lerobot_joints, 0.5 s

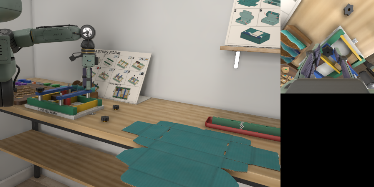R joints -56 112 74 108 -116 -98 -13, 660 -22 958, 0 0 -100, -69 -72 0, 42. Torso joints 577. Base. Camera -207 -740 1173, 87 44 -22, 46 -89 6
{"j1.pos": -56.3, "j2.pos": 112.1, "j3.pos": 73.7, "j4.pos": 107.8, "j5.pos": -116.1, "j6.pos": -97.6, "j7.pos": -12.7, "grip.pos": 35, "t1.pos": 577.2, "forward.pos": 0.0, "left.pos": 0.0, "turn_left.pos": 0.0}

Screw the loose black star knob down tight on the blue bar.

{"j1.pos": -56.5, "j2.pos": 112.7, "j3.pos": 74.2, "j4.pos": 107.5, "j5.pos": -116.8, "j6.pos": -97.1, "j7.pos": -81.1, "grip.pos": 35, "t1.pos": 577.0, "forward.pos": 0.0, "left.pos": 0.1, "turn_left.pos": 0.0}
